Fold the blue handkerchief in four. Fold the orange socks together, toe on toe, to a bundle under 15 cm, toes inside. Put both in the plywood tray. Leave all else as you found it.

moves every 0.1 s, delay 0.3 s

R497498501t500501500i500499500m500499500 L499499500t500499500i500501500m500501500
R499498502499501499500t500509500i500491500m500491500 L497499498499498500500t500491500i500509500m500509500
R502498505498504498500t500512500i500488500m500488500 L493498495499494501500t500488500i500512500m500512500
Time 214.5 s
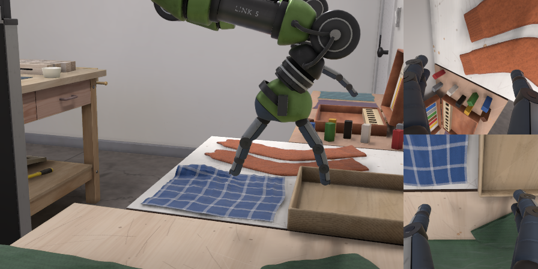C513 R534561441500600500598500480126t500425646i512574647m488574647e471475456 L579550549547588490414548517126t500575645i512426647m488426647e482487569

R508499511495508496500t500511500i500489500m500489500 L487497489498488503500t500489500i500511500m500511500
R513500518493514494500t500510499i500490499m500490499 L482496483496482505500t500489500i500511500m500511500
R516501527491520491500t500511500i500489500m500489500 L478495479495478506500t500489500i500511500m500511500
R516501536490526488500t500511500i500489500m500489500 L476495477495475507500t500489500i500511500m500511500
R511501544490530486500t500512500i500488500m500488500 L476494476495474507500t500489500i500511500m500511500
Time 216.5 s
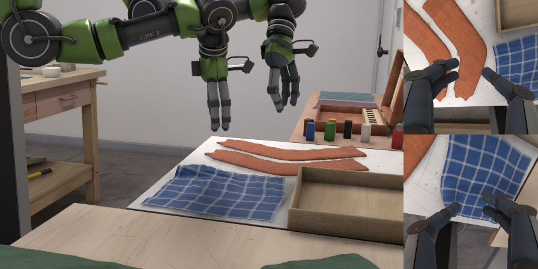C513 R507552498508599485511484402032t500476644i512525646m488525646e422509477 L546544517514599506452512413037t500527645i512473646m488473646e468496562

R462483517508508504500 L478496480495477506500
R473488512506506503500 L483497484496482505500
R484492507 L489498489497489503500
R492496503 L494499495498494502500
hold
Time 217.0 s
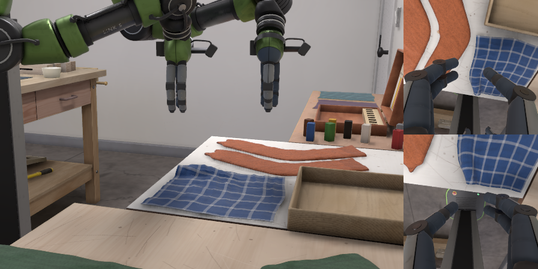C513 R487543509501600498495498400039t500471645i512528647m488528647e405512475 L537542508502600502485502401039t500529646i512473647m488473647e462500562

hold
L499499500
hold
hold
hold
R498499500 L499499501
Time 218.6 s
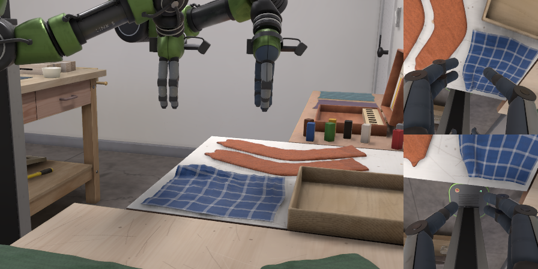C513 R484542510500600500493500400039t500471645i512528647m488528647e402512474 L535542506500600500493500400039t500529646i512473647m488473647e460501562

B515493450
L500500498 B514493456
B509495471
L497498502500500499500
hold
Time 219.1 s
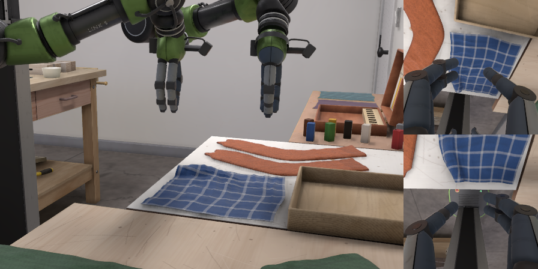C513 R485542495500600500481500402039t500471645i512528647m488528647e400512470 L535542485500600500481500402039t500529646i512473647m488473647e467501550

hold
L499499503
hold
hold
hold
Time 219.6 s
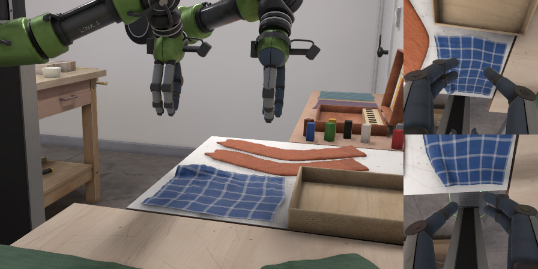C513 R484542489500600500476500403039t500471645i512528647m488528647e398512468 L534542477500600500476500403039t500529646i512473647m488473647e469501544

hold
hold
hold
hold
hold
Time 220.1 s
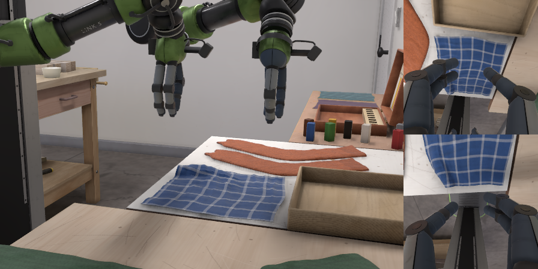C513 R485542488500600500476500403039t500471645i512528647m488528647e398512468 L535542476500600500476500403039t500529646i512473647m488473647e470501544

hold
R499501500 L499501500
R499506501e501507500 L499506501e501506500
R498515501e501516500 L498514501e501515500
R499524501e501523500 L499524501e501523500
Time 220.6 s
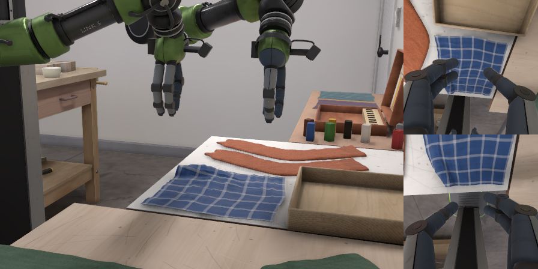C513 R485542489500600500476500403039t500471645i512528647m488528647e398512468 L534542476500600500476500403039t500529646i512473647m488473647e470501544

R499531500e500526500 L499530500e500526500
R500530500e500527500 L499531500e500526500
R499529500e500527500 L499529500e500526500
R499526500e501527500 L499526500e501526500
R499524501e501527500 L499523501e501526499
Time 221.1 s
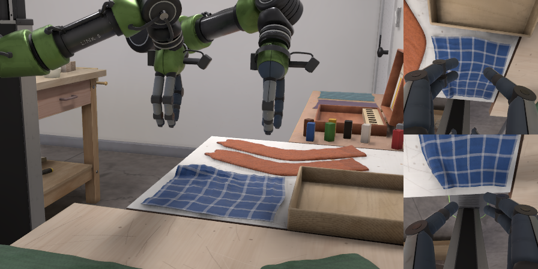C513 R485549489500600500476500403039t500471645i512528647m488528647e398518468 L534549477500600500476500403039t500529646i512473647m488473647e470507544

R499518501e503525500 L499517501e502524499
hold
hold
hold
hold
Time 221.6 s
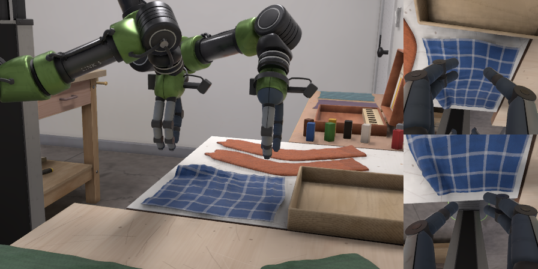C513 R485560489500600500476500403039t500471645i512528647m488528647e398529468 L534560477500600500476500403039t500529646i512473647m488473647e470519544

R500506500500501500500 L500506499500501500500
R503513501500502500500 L501514498500502500500
R506525501500504500500 L502526496500504500500
R507535502500505500500 L503534495500505500500
R505539502 L502538496
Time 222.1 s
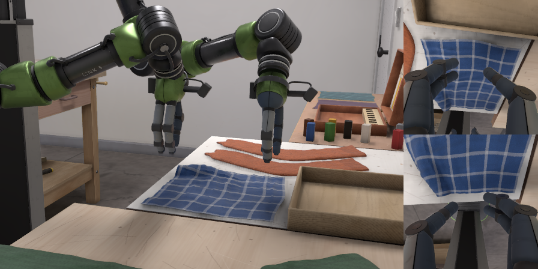C513 R485562489500600500475500403039t500471645i512528647m488528647e398531468 L534562476500600500475500403039t500529646i512473647m488473647e470520544

R503537501 L501536498
R500529500 L500529500
R499522500 L499521500
R499515500 L499515500
R500511501 L499512500
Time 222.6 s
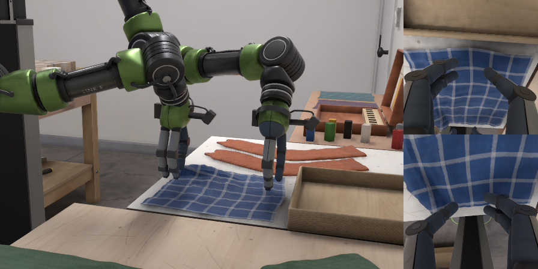C513 R488576489500600500471500404039t500471645i512528647m488528647e397531468 L535576475500600500471500404039t500529646i512473647m488473647e471519543

R500507501
hold
hold
hold
Rt500505500i500495500m500495500 Lt500495500i500505500m500505500
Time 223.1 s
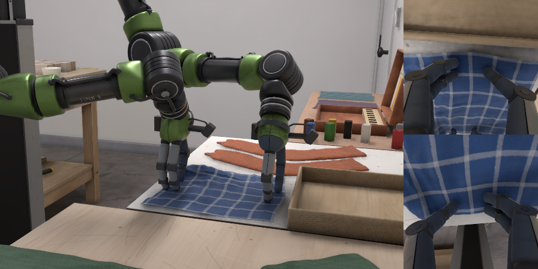C513 R488581489500600500471500404040t500471645i512528647m488528647e396531468 L535581475500600500471500404039t500529645i512472647m488472647e471519543

R499502500
Ri500495500m500495500 L499502501t500495500i500505500m500505500
Rt500505500i500495500m500495500 Lt500495500i500505500m500505500
Ri500495500m500495500 Lt500495500i500505500m500505500
Rt500504500i500495500m500495500 Lt500495500i500505500m500505500
Rt500504500i500495500m500495500 Lt500496500i500505500m500505500
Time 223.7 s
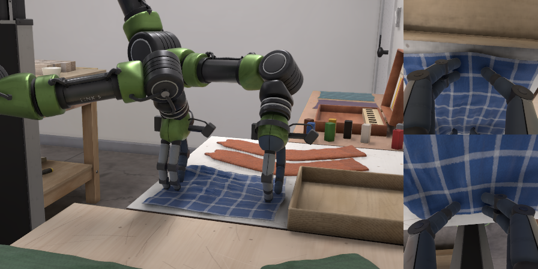C513 R488582489500600500471500404032t500475645i512524647m488524647e396531468 L536582474500600500471500404031t500525645i512476647m488476647e472519543

Rt500504500i500495500m500496500 Lt500496500i500505500m500505500
Rt500504500i500495500m500496500 Lt500496500i500505500m500505500
Rt500504500i500496500m500496500 Lt500496500i500504500m500505500
Rt500504500i500496500m500496500 Lt500496500i500504500m500504500
Rt500504500i500496500m500496500 Lt500496500i500504500m500504500
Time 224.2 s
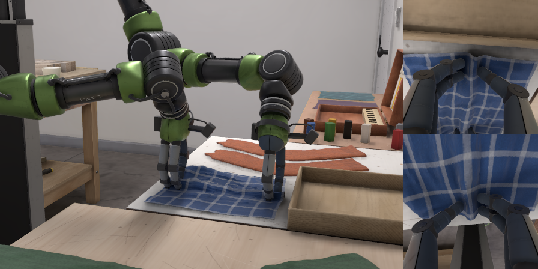C513 R488582489500600500471500404019t500481645i512518646m488518646e396531468 L536582474500600500471500404018t500518645i512483646m488483646e471519543

Ri500496500m500496500 Lt500496500i500504500m500504500
Rt500503501i500496501m500496501 Lt500496500i500504500m500504500
Rt500503501i500496501m500496501 Lt500496500i500504500m500504500
Rt500504500i500496500m500496500 Li500504500m500504500
Rt500505500i500495500m500495500 Lt500496500i500504500m500504500
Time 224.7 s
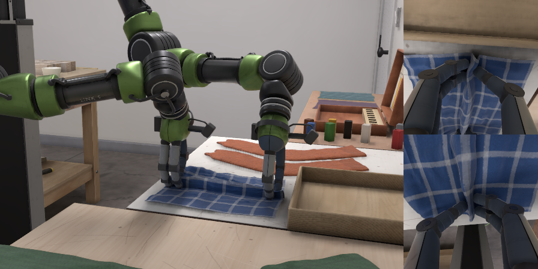C513 R488582489500600500471500404007t500487645i512511646m488512646e396531468 L536582474500600500471500404006t500512645i512489646m488490646e471519543

Rt500505500i500495500m500495500 Lt500496500i500504500m500505500
Rt500502500i500495500m500495500 Lt500496500i500504500m500505500
Rt500499500i500494500m500494500 Lt500501500i500505500m500506500
Rt500504498i500496498m500497498 Li500505500m500502499
Rt500511495i500492496m500493496 Lt500492497i500504498m500506497
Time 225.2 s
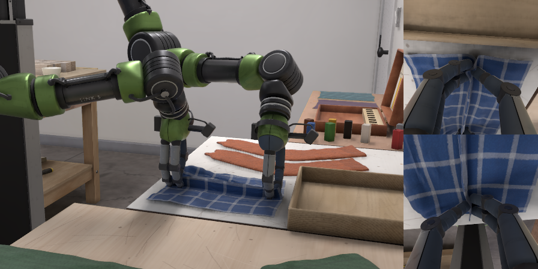C513 R488581489500600500471500404000t500491646i512507647m488507647e396531468 L535581474500600500471500404000t500509646i512494646m488494647e471519543

Rt500517492i500488494m500489494 Lt500485494i500507496m500509495
Rt500519491i500487493m500487493 Lt500481491i500511494m500513494
Rm500487494 Li500512494
Ri500487494
Rt500517492
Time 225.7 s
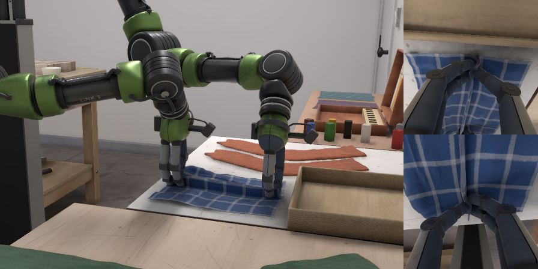C513 R488581489500600500471500404000t500491645i512505647m488505647e396531468 L535581474500600500471500404000t500509646i512496647m488496647e471519543

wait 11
R499498501 L500499502
R499492504 L501493504
R500484507 L502484507
R500475511 L503474510
R500469513 L503468513
R501467515 L504465515
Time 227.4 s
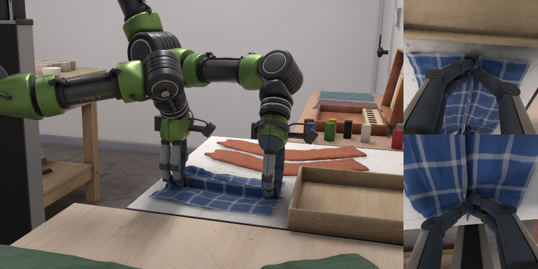C513 R488581490500600500471500404000t500492645i512505647m488505646e396531468 L535581475500600500471500404000t500508645i512496646m488496647e471519543

R502464517 L505463517
R504462521 L507460520
R506458525 L508457524
R506457527 L509455527
R506461526 L508459525
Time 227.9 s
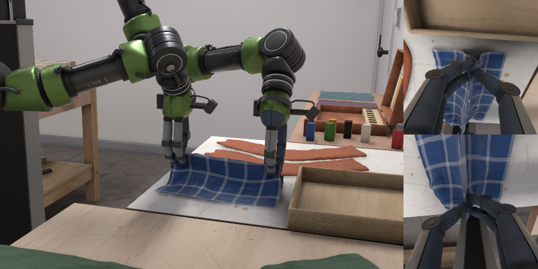C513 R489569495500600500471500404000t500492645i512505647m488505646e399531468 L537569480500600500471500404000t500508645i512496646m488496647e471520545

R504469521 L506468521
R502479514 L504478514
hold
hold
R498499501
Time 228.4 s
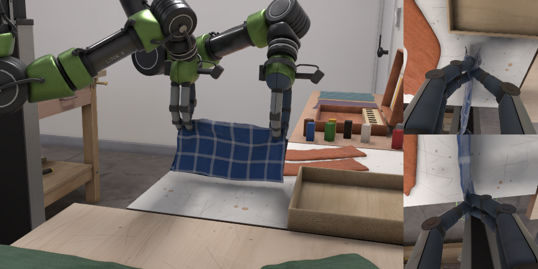C513 R492553504500600500471500404000t500492645i512505647m488505646e409530471 L540553490500600500471500404000t500508645i512496646m488496647e473520548

hold
hold
hold
hold
hold
